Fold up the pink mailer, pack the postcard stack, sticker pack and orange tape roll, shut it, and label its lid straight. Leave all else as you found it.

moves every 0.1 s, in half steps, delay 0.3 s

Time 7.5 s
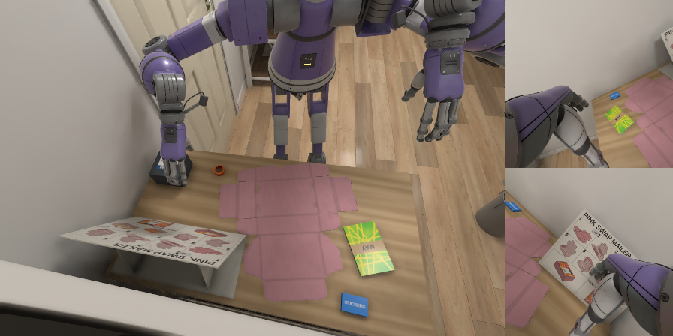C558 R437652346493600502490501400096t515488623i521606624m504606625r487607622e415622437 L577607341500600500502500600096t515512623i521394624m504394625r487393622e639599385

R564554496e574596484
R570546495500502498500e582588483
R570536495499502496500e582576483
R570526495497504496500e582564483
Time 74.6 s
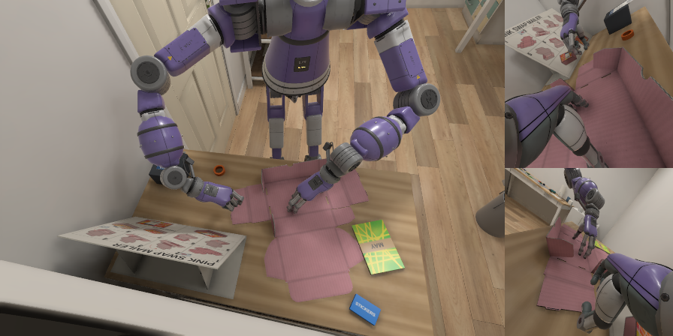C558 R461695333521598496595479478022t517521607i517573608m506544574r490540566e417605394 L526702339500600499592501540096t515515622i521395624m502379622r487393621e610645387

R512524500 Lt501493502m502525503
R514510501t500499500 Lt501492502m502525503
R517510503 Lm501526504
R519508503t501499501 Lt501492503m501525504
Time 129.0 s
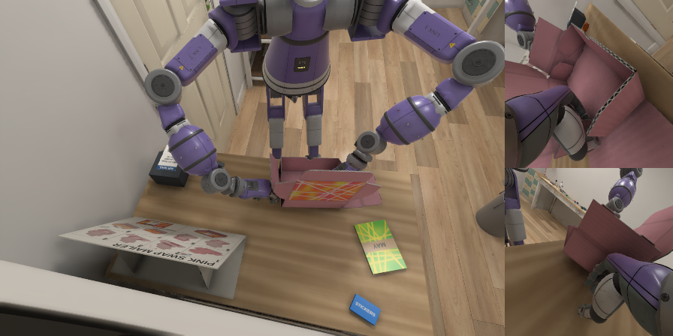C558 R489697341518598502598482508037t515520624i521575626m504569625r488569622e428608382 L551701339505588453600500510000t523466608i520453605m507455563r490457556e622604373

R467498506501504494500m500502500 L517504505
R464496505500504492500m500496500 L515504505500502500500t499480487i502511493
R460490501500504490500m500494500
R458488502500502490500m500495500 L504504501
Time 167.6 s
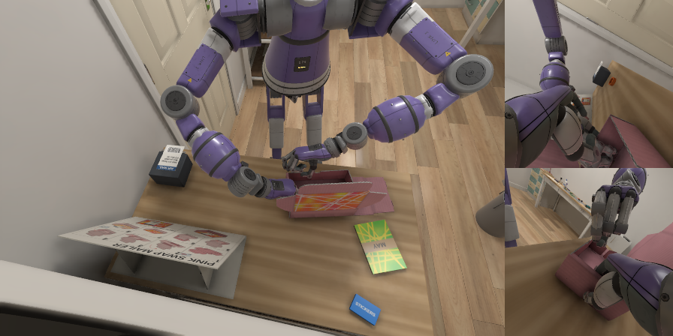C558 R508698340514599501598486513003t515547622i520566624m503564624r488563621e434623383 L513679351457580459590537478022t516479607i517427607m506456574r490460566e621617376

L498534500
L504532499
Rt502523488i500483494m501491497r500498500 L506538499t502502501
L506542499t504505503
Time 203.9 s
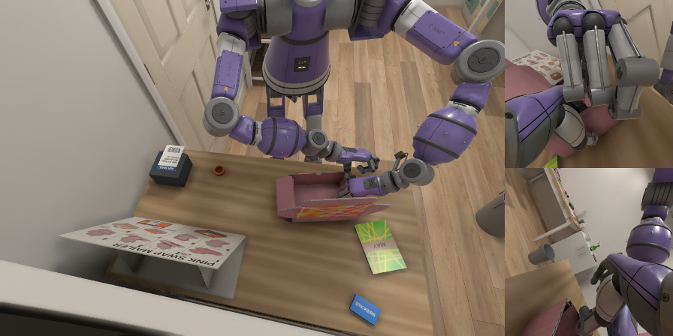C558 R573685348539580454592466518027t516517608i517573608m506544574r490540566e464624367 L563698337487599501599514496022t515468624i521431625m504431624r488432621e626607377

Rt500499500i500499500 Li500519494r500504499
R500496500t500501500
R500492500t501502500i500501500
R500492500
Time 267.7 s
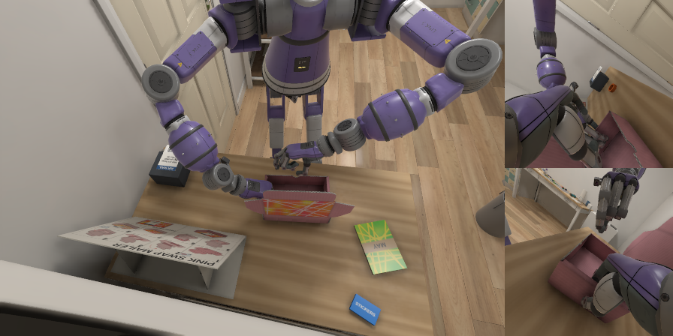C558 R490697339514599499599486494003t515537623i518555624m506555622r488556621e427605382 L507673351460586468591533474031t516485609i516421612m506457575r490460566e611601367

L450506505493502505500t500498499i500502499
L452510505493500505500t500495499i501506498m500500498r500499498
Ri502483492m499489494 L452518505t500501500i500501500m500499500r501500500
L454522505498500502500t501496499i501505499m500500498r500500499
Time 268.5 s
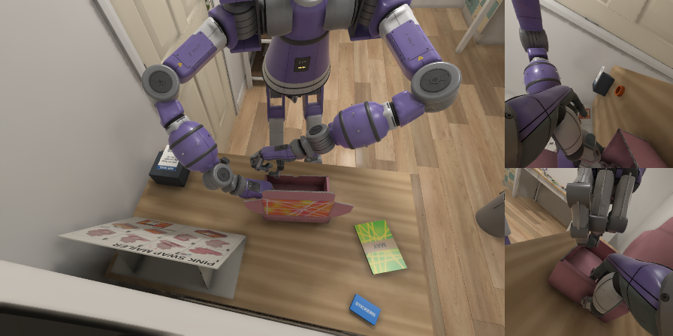C558 R490696338514599499599486494003t516536623i524555624m504555622r488555621e427605382 L488678352454581462588537471020t517478606i517430607m506456573r490460565e596609362

L504540499t500501500
Ri498486494m501490494 L508536499
Ri497488494 L508534499
L510540498
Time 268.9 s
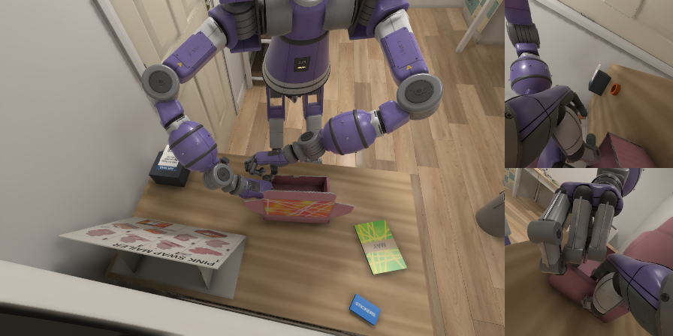C558 R490696339514599499599486494003t515537623i523555624m504555622r488556621e427605382 L484686353454580462588537471021t516478606i517427607m506457574r490460566e591618364

Ri499486493 L507536497t504507504
Rt501516494i499489496m501493496 Lt505511505
Rt500506499i500496499m500497499r500499500 L501526496t506515506
Rt500499500i499500500m500501500r500501500 Lt506518507
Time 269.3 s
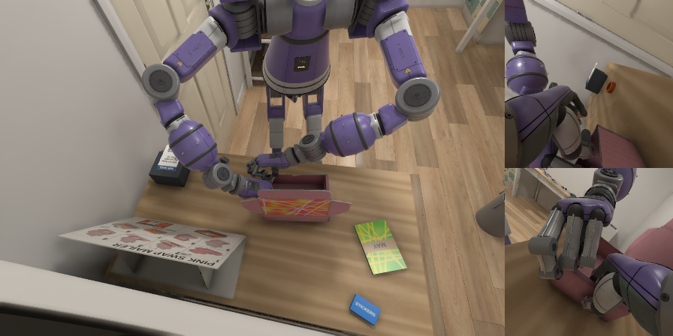C558 R490697339513599499599487494004t514537623i521556624m503555622r488555621e427605383 L485688353454580462589536471012t511469601i517427607m506457574r490460566e592621365

Rt500501500m500500499 Lt507520507
Rm500500499 Lt508522506
Rt501502499m500499500 Lt509524506
Rt501503499i501499500 Lt512526505
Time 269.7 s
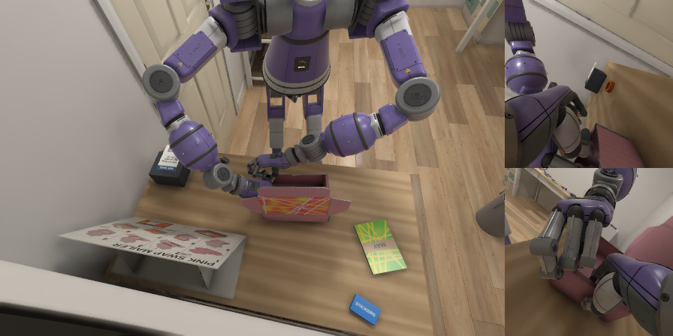C558 R490697339513599499599487494007t514534624i521556624m503556622r488556621e427605382 L485689353455581461589536471011t512468603i517427607m506457574r490460566e592620365

Rr500499500 Lt513527504
Rt502504500i500499500m501504503r499498500 Lt514528503
Rt503515495i499493497m501500501 Lt513529502
Rt504526489i499485494m501495498r500497499
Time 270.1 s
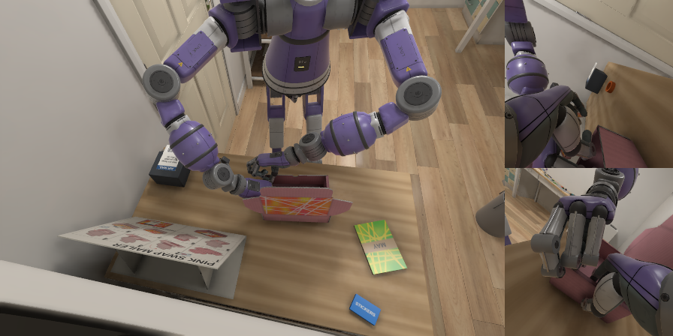C558 R490697339514599499599486494007t514534623i521557625m503556622r488556621e427605382 L485688353455580461589536471014t513471605i517427607m506457574r490460566e592619365

Rt504529487i499483492r501494498 L499504494500500500500t510529500i499497500
R499502494i498481492m501493497 L499504494t510528500
Rr501494497 Lt509521498
Rr501494497 Lt497492498
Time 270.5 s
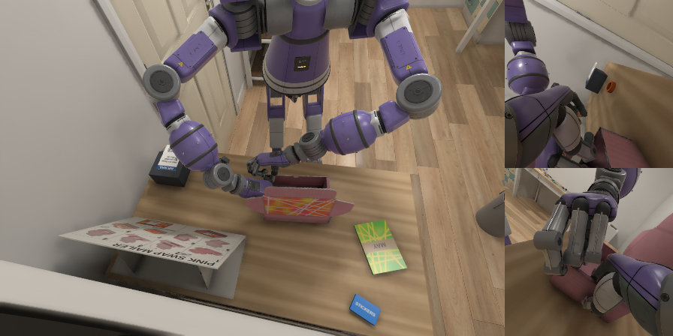C558 R490697339514599499599486494004t515538623i522557625m504557624r487556622e427606382 L486686352458581460590533472024t515481609i517427607m506457574r490460566e590614363

Ri504480491 Lt494484498
Rt503527487r500497499 L502498502t494485497i500503500
L515496495t496493500i500501500
L526492489502502502500t498492500i501506499m500500498r500500498
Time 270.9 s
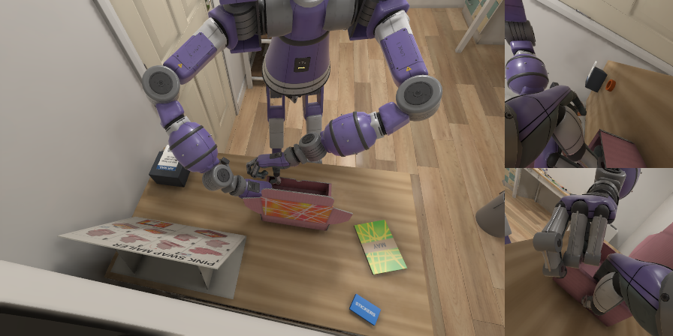C558 R490697339514599499599486494003t515538623i516557625m504556624r488554621e427605382 L486687352456581461589535471036t520491609i516424607m506457574r490460566e591617364

L524482489502506502500t500486498i502512496m500500497r500500497
L513474495501510504500t501481494i503517493m500500497r500500497
L494472501501510504500t500501499i499496502m500500499r501500500
Rt502527487m500495498r501496499 L479482506503508504500t500507501m500500502r500500503
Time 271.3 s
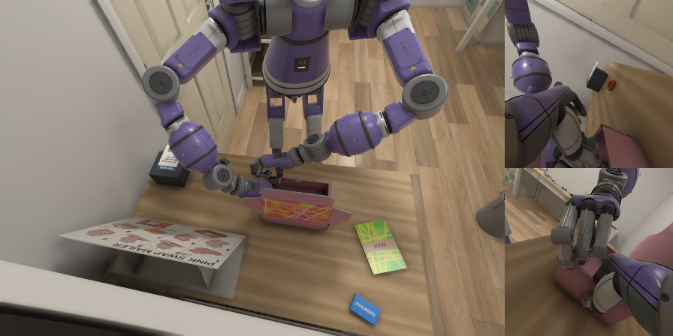C558 R490697339514599499599486494003t515538623i516557625m504556624r487554621e427605382 L490685350454581462588536470020t516479607i517431606m506457572r490459564e597618365

L469496506
L471512506m500500503
Rt501527487i503479490 L484524503
L496530501m500500501
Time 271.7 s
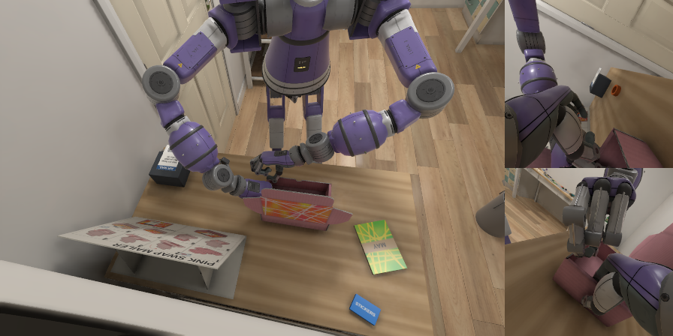C558 R490697339514599499599486494003t515538623i516557625m504556624r488554621e427605382 L487681351451580465586538465019t516477606i517429607m506457572r490460565e597617365

L504530499
R500502502t499527487i498482492r500495498 L506526499
L506526499
L504530499
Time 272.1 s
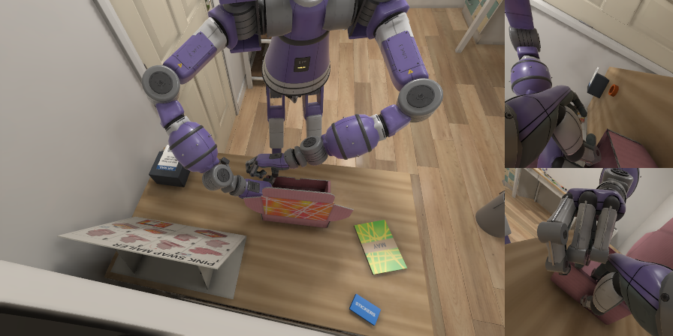C558 R490697339514599499599486494004t517538623i523556625m504556624r488554622e427605382 L484686351451580466586538465021t516478606i517427608m506457574r490459566e594623367

L504528497t503505503
Lt505508504
Rt498527487i499481491r501494497 Lt506510505
Lt507512506
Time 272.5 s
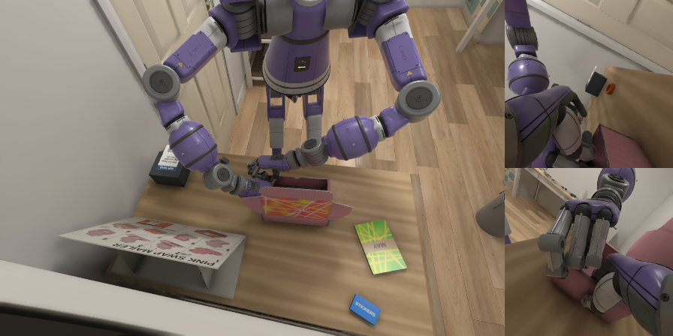C558 R490697339514599499599486494004t516538623i521557625m504556624r487554622e427605383 L485688352451580465586537465015t512472603i517427608m506457574r490459566e594624367

Lt508514506
Ri495483492m500496498 L498522498t508516506
Lt509517506
L498524498503502504500t510518505
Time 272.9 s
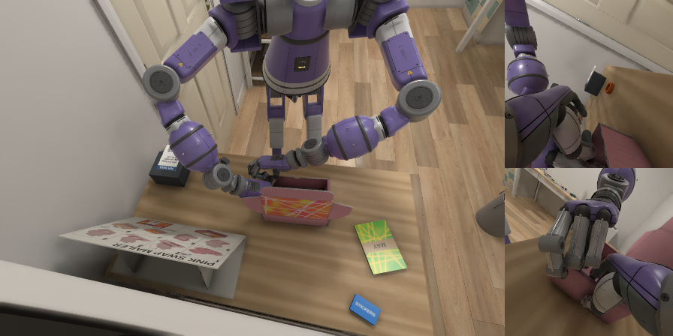C558 R490697339514599499599486494004t516537623i526556625m504556624r487554621e427605382 L485688352452580465586537466014t513471603i517427608m506457574r490459566e594624367

Lt511519505
Lt512519504
Rt499518493i497488495m500497499r501496498 Lt513520503
Rt500504499i499497499m500499500r500499500
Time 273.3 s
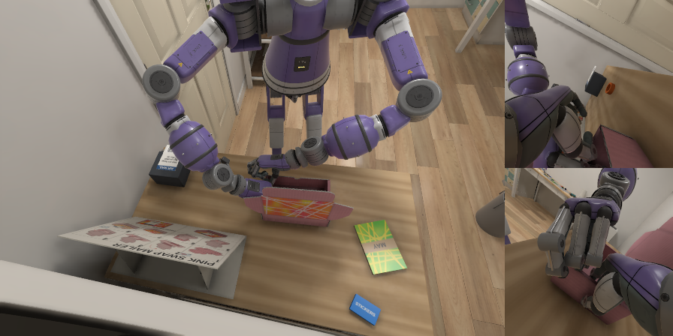C558 R490697339514599499599486494004t515538623i524557625m504556624r487554621e427605382 L485687352452580465586537465017t514474606i517427608m506457574r490459566e594623366

Rt500499500i500501500m500501500r500501500 Lt512521502
Rt500499500i501501500m500501500r500501500 Lt511521501
Rt500498500i501502500m500502500r500502499
Rt500498500i501502500m500503500r500503500 Lt510519500
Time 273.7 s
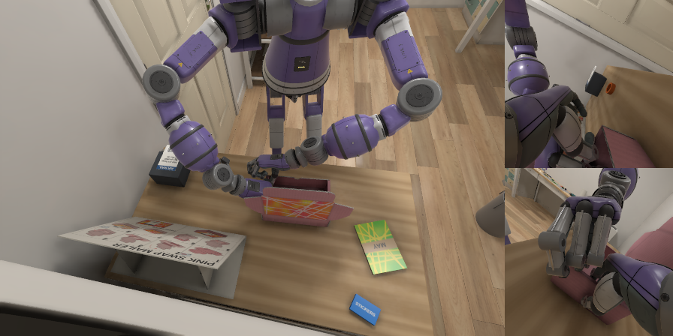C558 R490697339514599499599486494006t515537623i524557625m504556624r487555622e427605382 L485687352452580464586536465018t515475607i517427608m506457574r490459566e594622366

Rt500493500i500507500m500507500r500509500 Lt510518500
Rt500488501i498512500m500513501r500511500 Lt510516500
Rt500489501r501509500 Lt509515500
Ri497506500r500509500 Lt509514499
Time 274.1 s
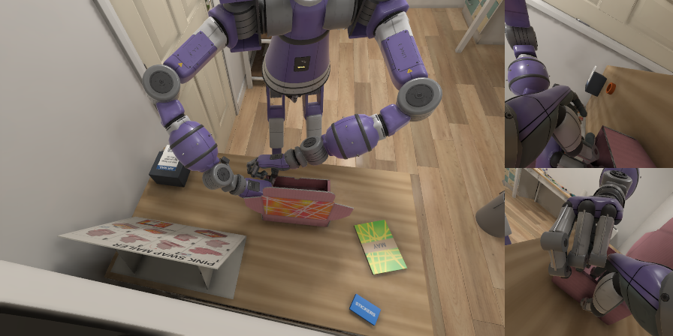C558 R490697339514599499599486494011t515534623i525560626m504559624r487558622e427606382 L485687352452580464586536465019t515476608i517427608m506457574r490459566e593622366

Lt508513499
hold
Rr500501500
Lt508514501
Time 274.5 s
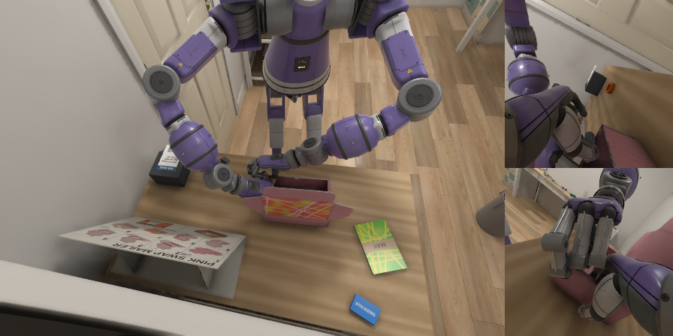C558 R490697339514599499599486494034t515523624i522572626m504571625r488571622e427606382 L485687351452580464587536465018t515475606i517427608m506457574r490459566e593622366

hold
Lt507514501
L498520500
L496496501t507514501
L498470509t506514501
L512446530505500505500t505510500
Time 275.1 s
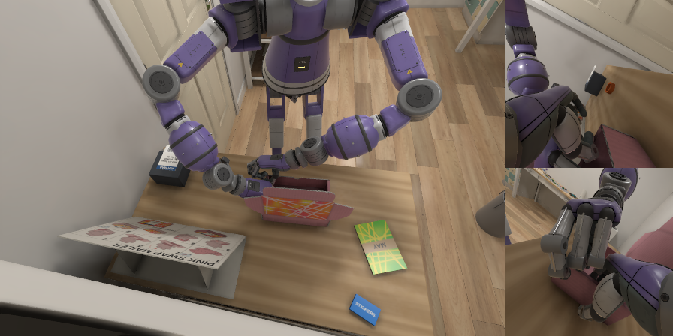C558 R490697339514599499599486494035t515522624i521572626m504572625r487573622e427606383 L485687351452580464587536465018t515475605i517427608m506457574r490459566e593622366

L526438542509498502500t500500499
L536456530520494498500t497494499
R500494502 L536480507534492496500t496493499
R502472502 L537490493540492495500
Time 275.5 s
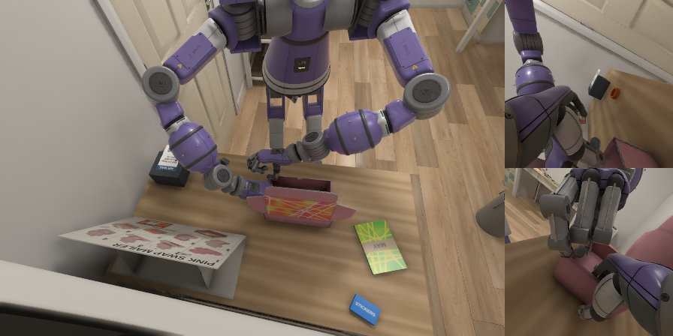C558 R490697339514599499599486494035t515522624i521572626m504572625r487573622e427605382 L487678356451581467586538467029t521486607i517427608m506457574r490459566e597612363

R504450501 L535492489540492495500
R503440504 L535494489539490493500
R501436508 L534494487539490493500
R501432518e476462525 L534496487537490493500
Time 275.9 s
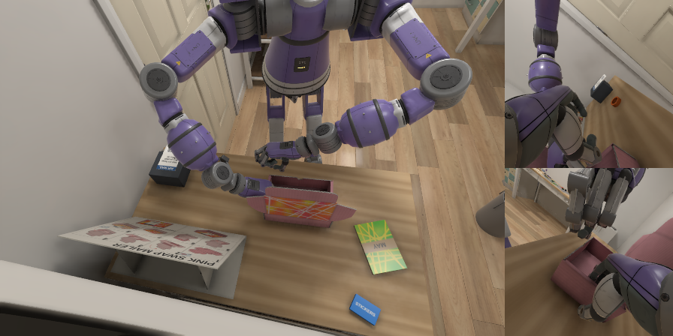C558 R490692339514599499599486494035t515522624i521572626m504572625r487573622e425601383 L495675357456589486589542482023t517480606i517427608m506457574r490459566e603607364

R500434522e473472531 L534496487537490493500e517492505
R501460514 L533496490537490493500
L533498490539490493500
L534498487539490493500
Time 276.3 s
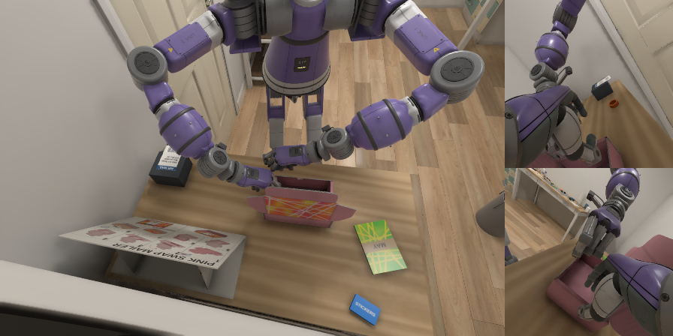C558 R491679341514599499599486494035t515522624i521572626m504572625r487573622e422594386 L502674356460591505592540498022t517479606i517427608m506457574r490459566e605604365

R500502500 L532498488535492493500
L519498494520496496500
L506500499506498499500
hold
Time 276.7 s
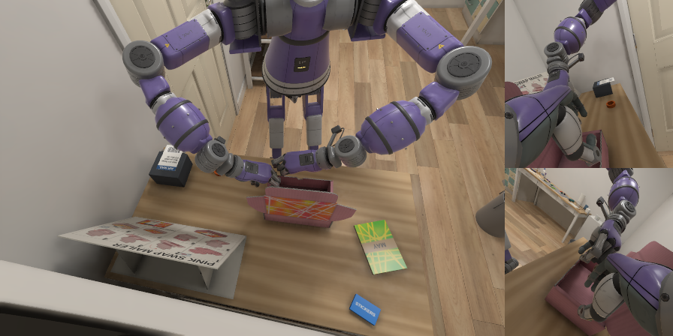C558 R491676342514599499599486494035t515522624i521572625m504572625r487573622e420592389 L509672354463589527593534515022t517479606i517427608m506457574r490459566e608602365

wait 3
L498502502
L495504505498500502500
L489508508497502505500
L486514513493502505500
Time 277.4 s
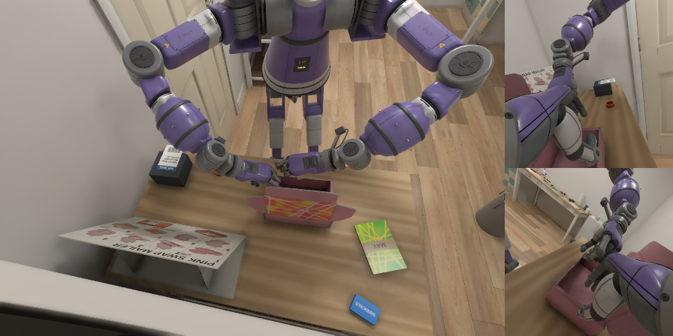C558 R491676343514599499599486494035t515522624i521572625m504572625r487573622e420592389 L510672354463588532593532519022t517479606i517427608m506457574r490459566e609602366

L479516520492502510500
L466502527493500518500
L457486530498498523500
L449474534499498529500
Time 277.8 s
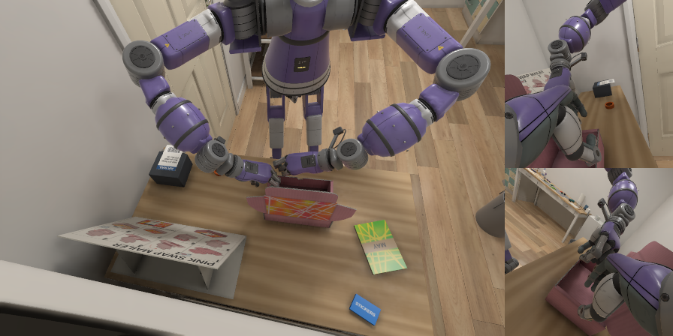C558 R491676343514599499599486494035t515522624i521572625m504572625r487573622e420592389 L508674355462587530592535517022t517479606i517427608m506457574r490459566e609605366

L449466532500496531500e502560522
L452460527500492533500e503564528
L455454523501486536500e507574535
L464454515499482537500
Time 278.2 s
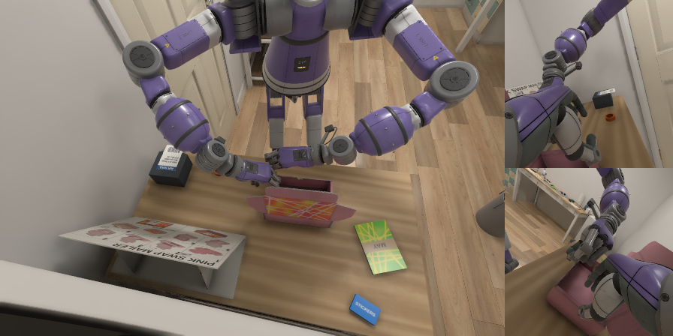C558 R491676343514599499599486494035t515522624i521572625m504572625r487573622e420592389 L498671362446580527584551516022t517479606i517427608m506457574r490459566e609618370

L475450507498478535500
L487450494498474531500
L501454484499470529500
L516462475499466525500e510570575
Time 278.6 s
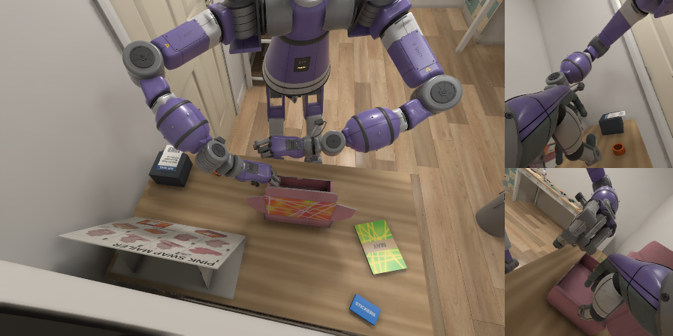C558 R491676343514599499599486494035t515522624i521572625m504572625r487573622e420593389 L489660366426564520567570523022t517479606i517427608m506457574r490459566e610633378

L529472468498464521500e511566581
L544482465499460514500e511562592
L558494463500458508500
L570504462498460502500
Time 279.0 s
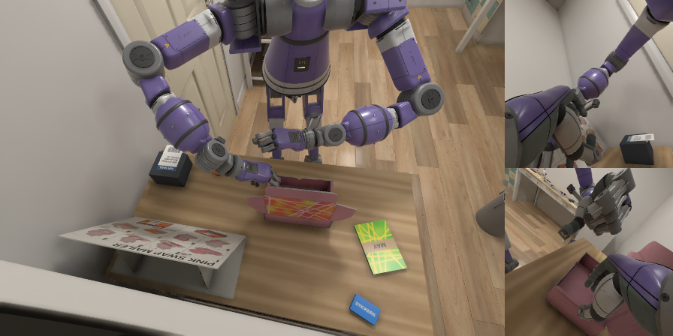C558 R491676343514599499599486494035t515522624i521572625m504572625r487573622e420592389 L489650361413549501546581535022t517479606i517427608m506457574r490459566e613648393

L581516464500460498500
L586524472501462494500e511532604
L594534478502462487500e510524608
L595538488501466484500e511514602
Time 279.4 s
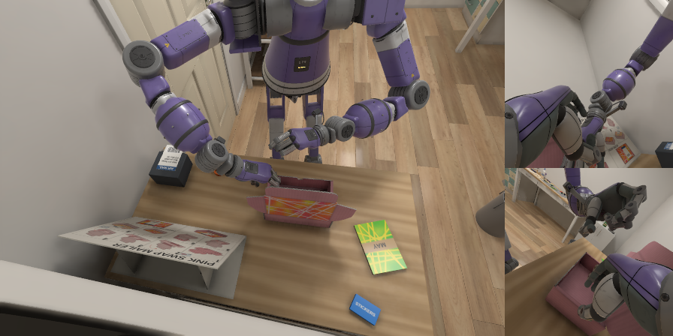C558 R491676343514599499599486494035t515522624i521572625m504572625r487573622e420592389 L500649354413545478533584544022t517479606i517427608m506457574r490459566e615655408

L597540496500468480500e512504597
L596542502502472477500e511498593
L593540509503476475500e510492586
L586540514503480475500e509488580
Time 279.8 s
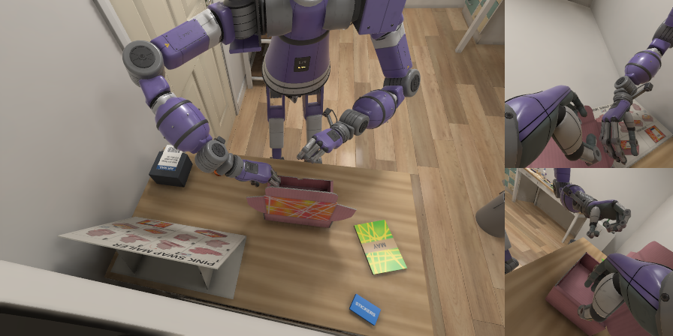C558 R491676343514599499599486494035t515522624i521572625m504572625r487573622e420593389 L522656348428553456527580553022t517479606i517427608m506457574r490459566e619660433

L577534518503484475500e507484570
L569530520504488477500e506482562
L563526521504490479500e506482556
L553522521503492481500e507484546
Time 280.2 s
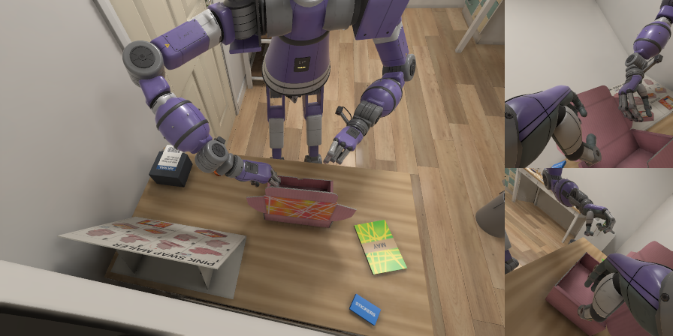C558 R491676343514599499599486494035t515522624i521572625m504572625r487573622e420592389 L542665350446565447531574560022t517479606i517427608m506457574r490459566e622657450

L544516518503494483500e505484538
L534512516501496486500e504488530
L523508512502498489500e502490520
L514506508
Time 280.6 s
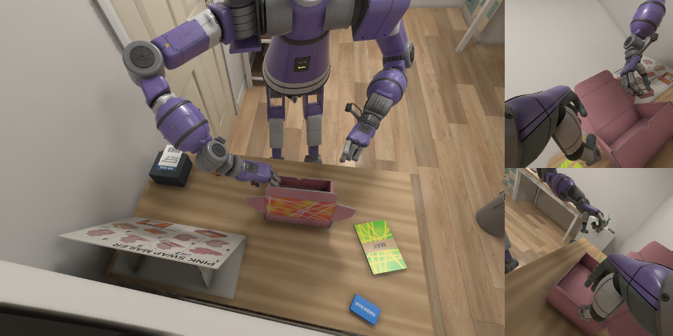C558 R491676343514599499599486494035t515522624i521572625m504572625r487573622e420593389 L555671355460574446538567564022t517479606i517427608m506457574r490459566e623653460

L506500501500498498500
hold
hold
hold
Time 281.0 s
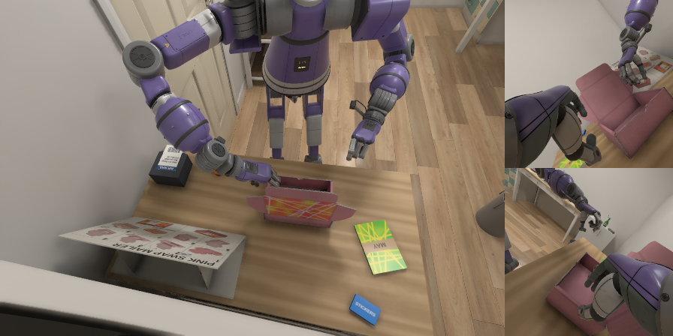C558 R491676343514599499599486494035t515522624i521572625m504572625r487573622e420592389 L560672357465577446541564565022t517479606i517427608m506457574r490459566e624651462

Lt500502502i500495502m500499502
Lt500515512i499479507m499492519r500500510
Lt500533513i501462505m497462538r498483537
Lt499547502i504455498m496432534r497440547
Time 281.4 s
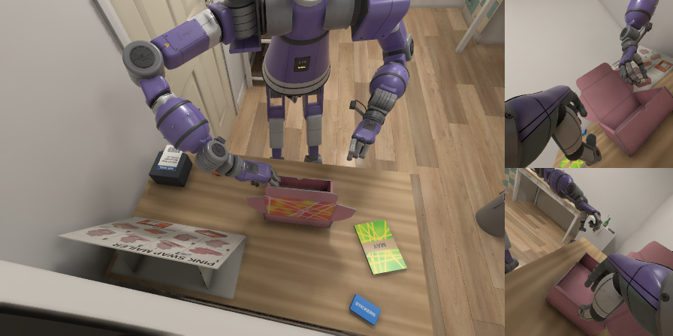C558 R491676343514599499599486494035t515522624i521572625m504572625r487573622e420592389 L560672357466577445541564565023t517480607i516426608m506456575r490459566e623651463

Lt498542489i505467493m498425513r496421529
Lt497525487i504482494m502454498r500428500
Lt499509492i502492496m502479494
Lt500503496m501491496r501485492
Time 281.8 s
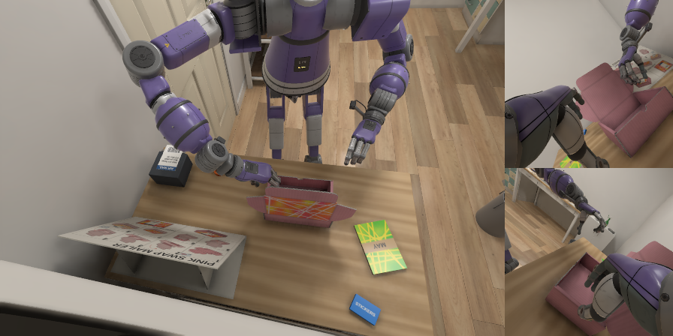C558 R491676343514599499599486494035t515522624i521572625m504572625r487573622e420592389 L560672357466577445541564565096t516527615i519378611m502393616r487408616e623652463

hold
Lm500497498 B498503494
B494508481
B489515464
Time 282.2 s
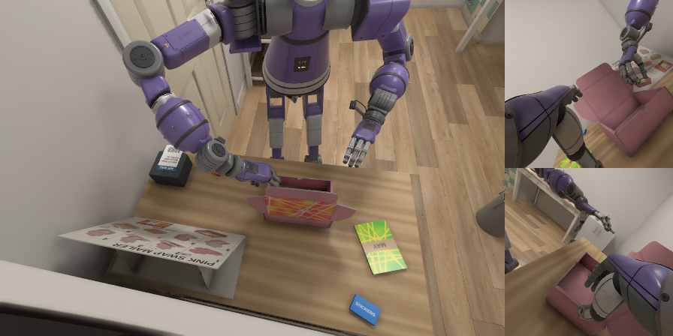C558 R491676343514599499599486494035t515522624i521572625m504572625r487573622e420592389 L560672357466577445541564565096t515536607i521370607m504371609r487370605e623652463

B485522449
B482527439
B480530432
B479532428
